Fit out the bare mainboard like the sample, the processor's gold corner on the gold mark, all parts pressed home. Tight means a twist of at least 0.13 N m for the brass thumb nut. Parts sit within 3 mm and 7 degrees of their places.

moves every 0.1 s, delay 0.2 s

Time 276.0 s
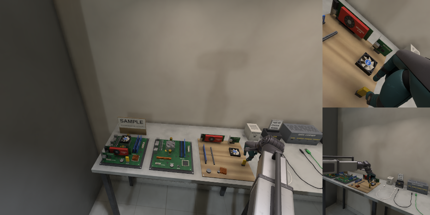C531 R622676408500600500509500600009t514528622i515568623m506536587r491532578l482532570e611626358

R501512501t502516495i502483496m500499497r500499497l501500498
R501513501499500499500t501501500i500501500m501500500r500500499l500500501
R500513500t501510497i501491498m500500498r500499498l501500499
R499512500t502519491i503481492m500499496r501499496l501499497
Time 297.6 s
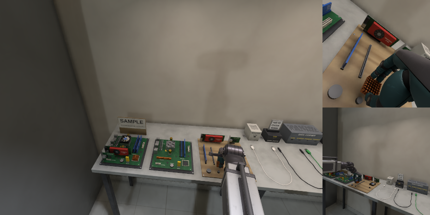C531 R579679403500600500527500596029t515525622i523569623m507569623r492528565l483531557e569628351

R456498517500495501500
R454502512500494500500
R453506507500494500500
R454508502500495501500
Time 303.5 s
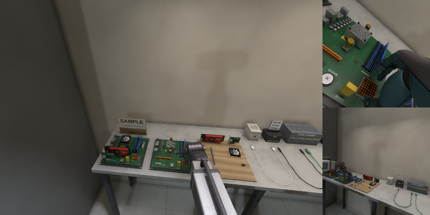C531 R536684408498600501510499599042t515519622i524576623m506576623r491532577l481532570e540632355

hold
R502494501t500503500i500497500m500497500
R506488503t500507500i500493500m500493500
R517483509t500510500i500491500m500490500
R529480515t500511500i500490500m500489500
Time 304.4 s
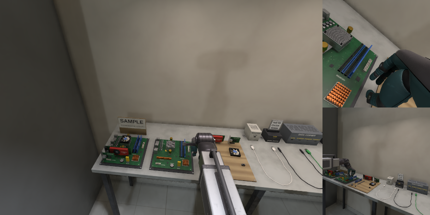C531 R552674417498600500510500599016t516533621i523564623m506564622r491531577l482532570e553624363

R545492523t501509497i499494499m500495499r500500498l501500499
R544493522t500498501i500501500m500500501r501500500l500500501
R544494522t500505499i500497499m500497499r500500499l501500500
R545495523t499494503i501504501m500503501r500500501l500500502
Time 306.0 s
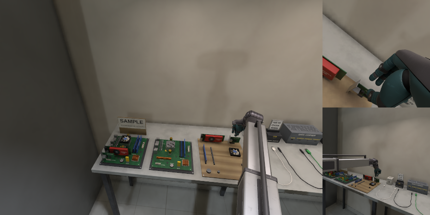C531 R623672453500600500510501599015t515532622i524563623m506563623r492531578l482532571e614622402

hold
hold
R500500500
hold
R499500500
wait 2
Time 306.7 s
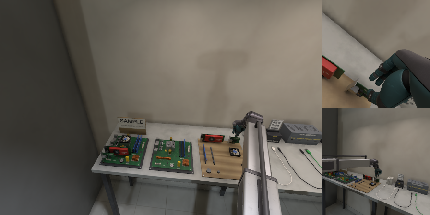C531 R623672453500600500510500599015t515532622i524563623m506563623r492531578l482532571e614622402

hold
R500504500
R500509500
R500512501
R500513501
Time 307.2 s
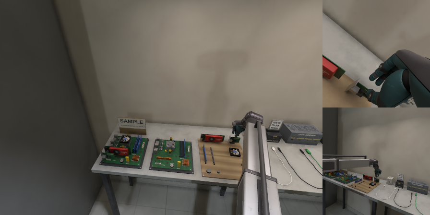C531 R623674453500600500510500599015t515532622i524563623m506563623r492531578l482532571e614624402

R499513501
R499512500
R500508500
R500504500
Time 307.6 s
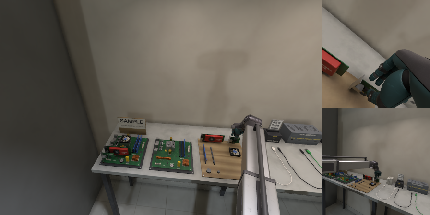C531 R622680453500600500510500599015t515532622i524563623m506563623r492531578l482532571e614629402

R500502500
hold
hold
hold
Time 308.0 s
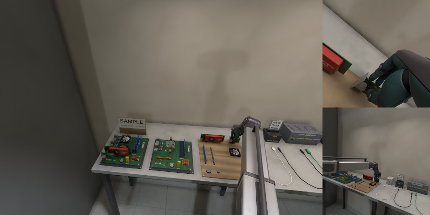C531 R622681453500600500510500599015t515532622i524563623m506563623r492531578l482532571e614630402

Rt500504500i500495499m500497500
R500500501500499500500t500505500i500494499m500495500
hold
Rt500504500i500496499m500495500
Rt500504500i500495499m500495500
Rt500504500i500495499m500495500
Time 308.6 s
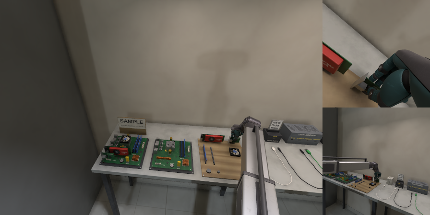C531 R622681453500600500509500600005t515537622i524557622m506558623r492531578l482532571e614630402

Rt500504500i499500500m500495500
Rt500501499i499498499m500499499
Rt503522488i497488495m499489493r500499497l501500498
Rt507540471i494477489m498478485r500499496l502499497
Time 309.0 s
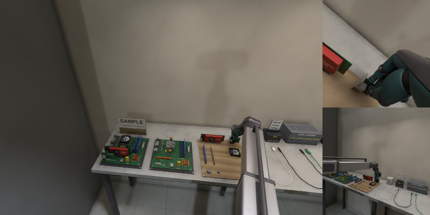C531 R622681453500600500509500600000t515540622i524555621m506554624r492531578l482532571e614630402

Rt511548456i492471483m497471478r500499496l502499496
Rt511547457m497472479r500499496l502499496
Rt511547457r500499496l502500496
Ri492471483r500499496l501499496
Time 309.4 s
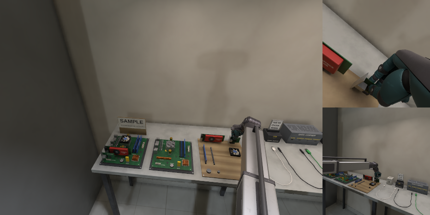C531 R622681453500600500509500600000t515543620i524553620m506553622r492530574l483531566e614630402

Rr500499496l501499496
Rr500499496l501500496
Rr500499496
R500497500r500499496
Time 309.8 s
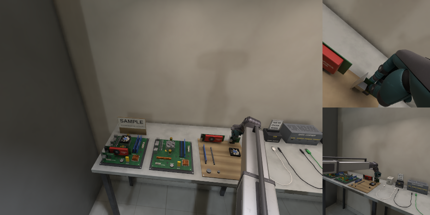C531 R622681453500600500509500600000t515543620i524553621m506553622r492529570l484530561e614630402

R500493500r500499496l500501498
R500487499
R499480499
R493473497
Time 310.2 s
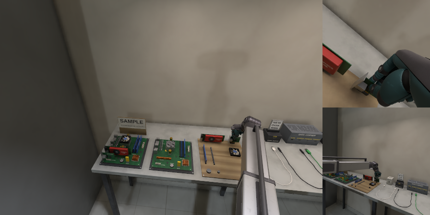C531 R622678453500600500509500600000t515543621i524553621m506553622r492528566l483531558e614627401

R483466494t510547458r500501498
R472464491
R462470487
R455479484500500500500
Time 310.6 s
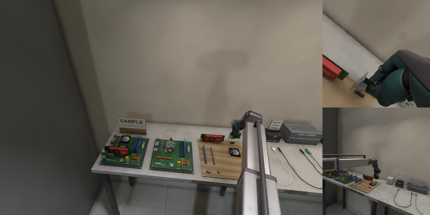C531 R617666451500600500509500600000t515543621i524552621m506553622r492528565l483531557e608615399

R452486483r499501498
R451491483
R451495483
R450498482
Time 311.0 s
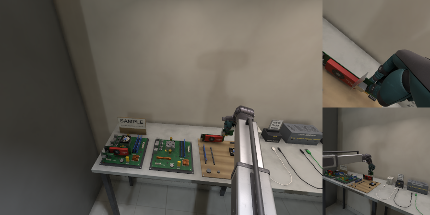C531 R595657442500600500510500600000t515543621i524552621m506553622r492529565l483531557e589609390

R450501482500500500500
R451503483
R450505483
R450506483
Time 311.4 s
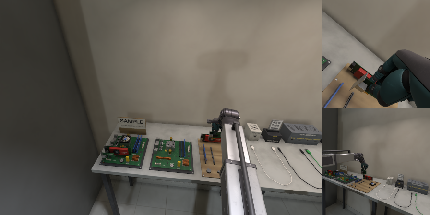C531 R573657434501600501510499600000t515543621i524552621m506553622r492529565l483531557e570610381

R451507483
R451508483
R452509483499501500500
R452510483
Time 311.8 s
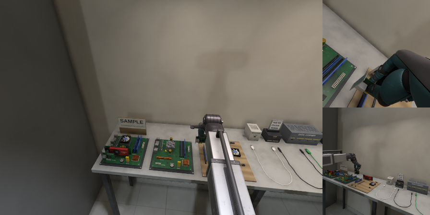C531 R553660427501600501510499600000t515543621i524552621m506553622r492529565l483531557e551613372

R451510483
R452511483
R453512483
R452513484
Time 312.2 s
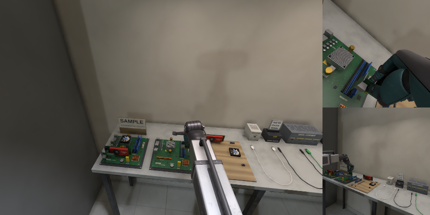C531 R528665417501600501511499599000t515543621i524552621m506553622r492529565l483531557e533616364

R452513484
R453514484
R456514485500500501500
R465513488
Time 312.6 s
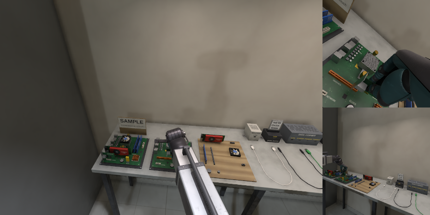C531 R507671409501600501511499599000t515543621i524552621m506553622r492529565l483531557e515621357

R477510492
R488506496
hold
R500500501
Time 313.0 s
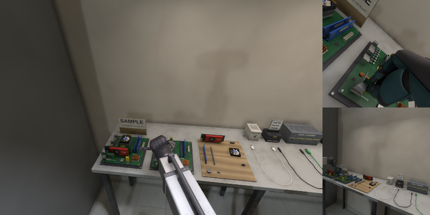C531 R496675405501600501511499599000t515543621i524552621m506553622r492529565l483531557e506625354

hold
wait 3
R502500501
hold
R502500501
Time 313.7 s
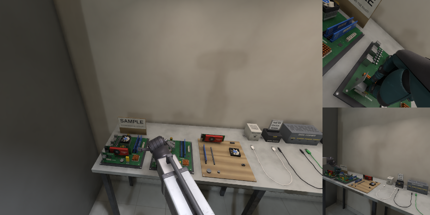C531 R495675405500600501511499599000t515543621i524552620m506553622r492529565l483531557e506625354

hold
Rt510546459r500500498
hold
R501501501499500502500
R500502501498500503500
R500502501498500503500
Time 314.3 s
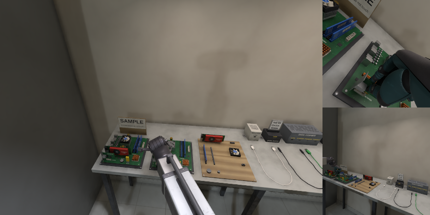C531 R495676405499600500511500599000t515543621i524552620m506552622r492529564l483531557e507625354

R501502501
R501503501
R501505501
R501505500
